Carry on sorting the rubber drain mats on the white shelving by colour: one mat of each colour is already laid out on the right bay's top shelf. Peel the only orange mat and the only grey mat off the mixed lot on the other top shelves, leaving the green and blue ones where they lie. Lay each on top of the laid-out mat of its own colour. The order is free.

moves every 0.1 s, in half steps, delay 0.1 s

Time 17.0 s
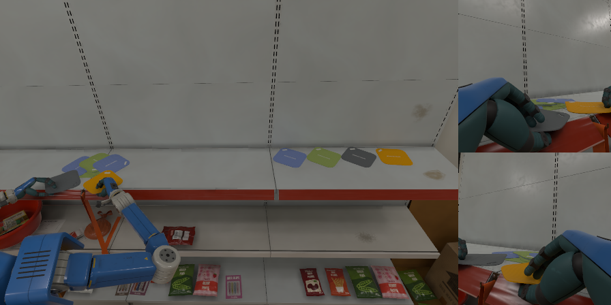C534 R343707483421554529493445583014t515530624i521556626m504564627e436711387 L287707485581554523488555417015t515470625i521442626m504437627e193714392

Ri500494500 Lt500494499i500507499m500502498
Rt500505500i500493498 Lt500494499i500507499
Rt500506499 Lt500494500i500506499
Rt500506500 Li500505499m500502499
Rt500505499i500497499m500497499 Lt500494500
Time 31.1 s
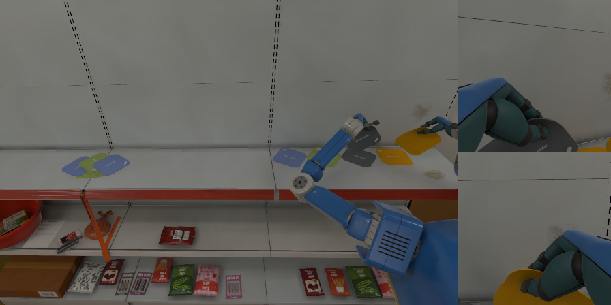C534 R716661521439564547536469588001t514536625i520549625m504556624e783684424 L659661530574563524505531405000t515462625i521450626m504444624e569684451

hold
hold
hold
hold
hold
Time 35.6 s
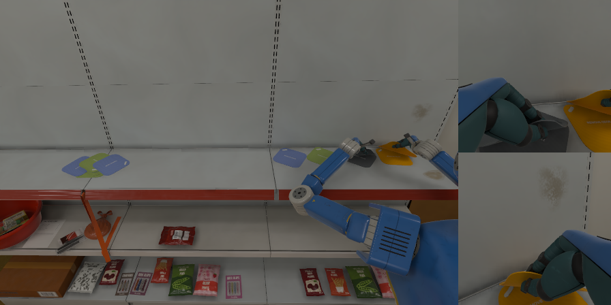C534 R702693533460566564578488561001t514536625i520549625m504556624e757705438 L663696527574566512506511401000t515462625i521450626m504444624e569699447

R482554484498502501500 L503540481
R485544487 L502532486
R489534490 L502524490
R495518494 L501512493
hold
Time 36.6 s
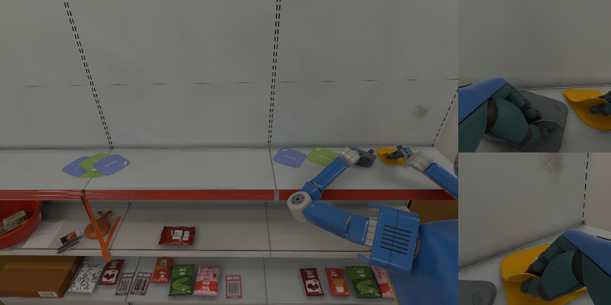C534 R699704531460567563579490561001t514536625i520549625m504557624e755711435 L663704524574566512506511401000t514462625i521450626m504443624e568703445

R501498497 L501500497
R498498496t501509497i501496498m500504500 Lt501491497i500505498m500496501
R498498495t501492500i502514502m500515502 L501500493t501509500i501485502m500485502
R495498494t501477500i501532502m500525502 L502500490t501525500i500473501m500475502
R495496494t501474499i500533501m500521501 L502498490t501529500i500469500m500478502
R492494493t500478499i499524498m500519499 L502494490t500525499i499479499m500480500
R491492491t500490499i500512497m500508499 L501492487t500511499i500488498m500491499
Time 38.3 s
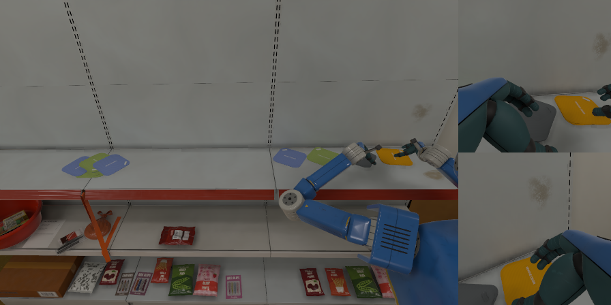C534 R699682510460566563579490561060t515509624i521584625m504584625e759704437 L656682502574566512506511401061t515491624i521416625m504415625e555693438

R522446457 L476446456
R520454462e514476502 L481454463
R516462468 L484462470
R511478480 L492476482
hold
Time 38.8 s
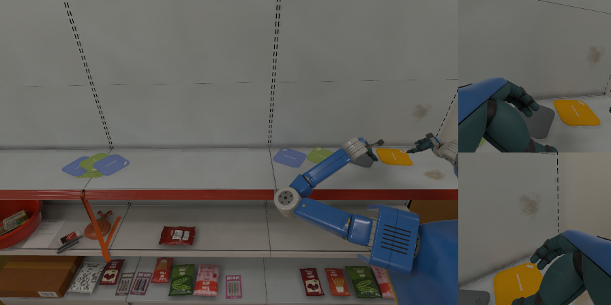C534 R703672502460567563579490561060t515509624i521584625m504584625e761699438 L651672494574566512506511401061t515491624i521416625m504415625e551686434

hold
hold
hold
R501496497
hold
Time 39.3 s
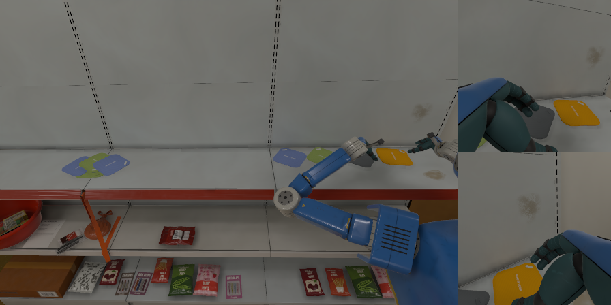C534 R703672502460567563579490561060t515509624i521584625m504584625e761699438 L651672494574566512506511401061t515491624i521416625m504415625e551686434

hold
hold
hold
hold
hold
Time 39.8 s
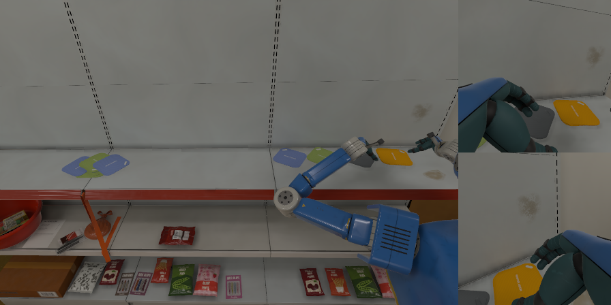C534 R703672502460567563579490561060t515509624i521584625m504584625e761699438 L651672494574566512506511401061t515491624i521416625m504415625e551686434

done
